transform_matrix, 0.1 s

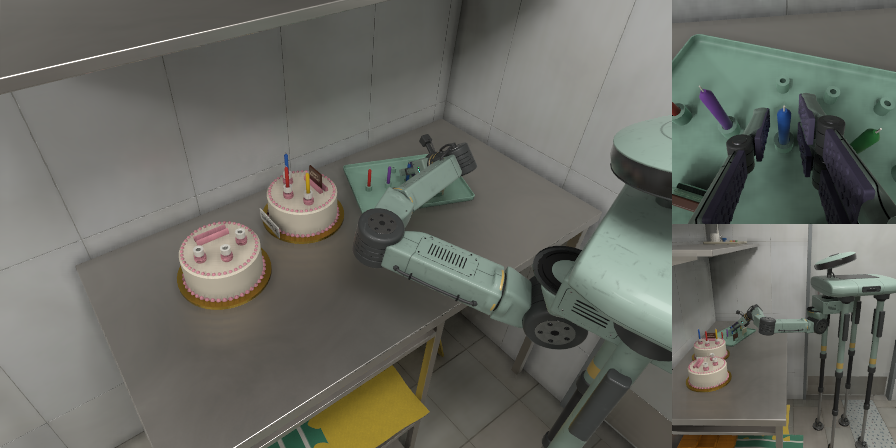R 761 -333 57, 73 -30 -62, -38 -93 0, 24. Base. Camera 174 712 897, 48 -57 -67, -77 -64 0
matrix: 0.574 -0.378 0.726 0.761 -0.233 -0.926 -0.298 -0.333 0.785 0.002 -0.619 0.057; gripper: 0.024
base: 0.000 0.000 0.000

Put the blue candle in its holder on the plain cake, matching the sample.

matrix: 0.574 -0.378 0.727 0.761 -0.232 -0.926 -0.299 -0.333 0.786 0.003 -0.619 0.057; gripper: 0.000
